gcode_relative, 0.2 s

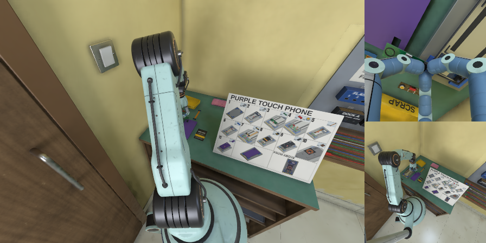R -95 -523 39, -1 -2 -100, 85 -53 0, 6, tips 0 -10 133, 10 6 133, -10 6 133. Base. Head -97 43. Camera -26 128 599, -9 -73 -68, -99 13 0

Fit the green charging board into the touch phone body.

G91 G1 X42.8 Y20.6 Z0.1 A0.0 B0.0 C0.0 S0.0
